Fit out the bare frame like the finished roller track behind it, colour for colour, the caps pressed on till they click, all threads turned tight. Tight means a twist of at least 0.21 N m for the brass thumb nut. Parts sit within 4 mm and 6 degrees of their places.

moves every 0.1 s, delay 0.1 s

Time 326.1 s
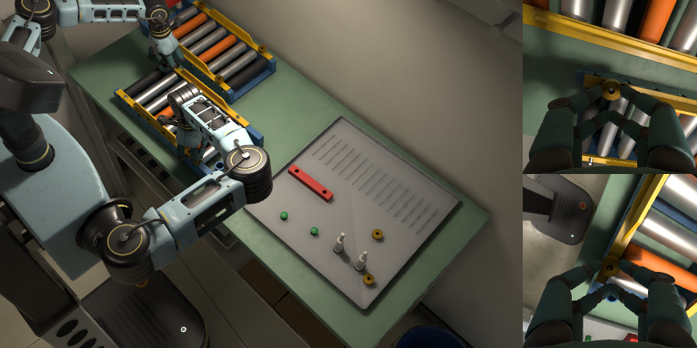C558 R456800456499600500531500595018t519483629i519518630m481505625r481496625e495726392 L430800536500600499586499449018t519520630i519485630m481495625r481504625e365722501

R502499497500507499500t499532481i500452462m500468473r500532472 L498498499501506500500
R502499496500514500500 L497498500501513500500t500461475
R501499495500523500500i500453463m500468474r500532473 L496498501500523500500
R501499493500529500500t500532482 L495498502500530500500
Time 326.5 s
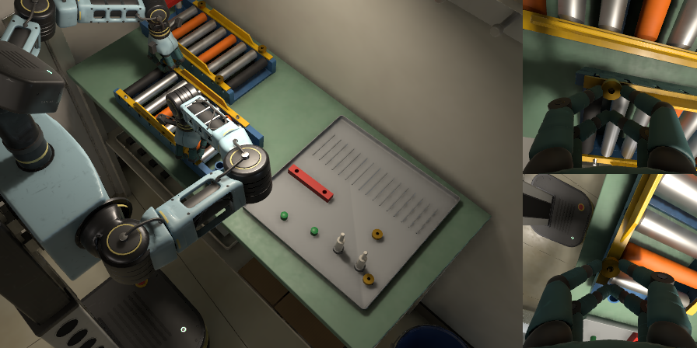C558 R456800456500600500538500592017t519484629i519518630m481505625r481496625e495726392 L430800537500600500582500442018t519520630i519485630m481495625r481504625e365722501

R501499493500530500500 L496498502500530500500
R501499493500526500500t500531482i500454464m500469475r500531474 L496498502501526500500
R502499494500518500500t500530483i500455466m500470476r500530475 L497498501501517500500
Rt500529485i500455468m500471478r500529477 L498498500501510500500
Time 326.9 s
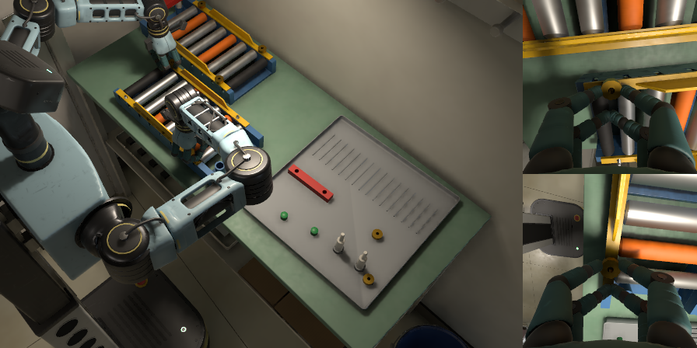C558 R455800455500600501563500577017t519484629i519518630m481506625r481496625e496726392 L429800538500600500561500421019t520520630i519485630m481495625r481504625e364723501

R503499495t500528485i500456468r500528478
Ri500456469m500472479
Rt500527486i500457470m500472480r500527479
Ri500458471m500473481r500526480
R503499495499505500500t500526487i500458472r500526481 L499498499500504500500e503498500
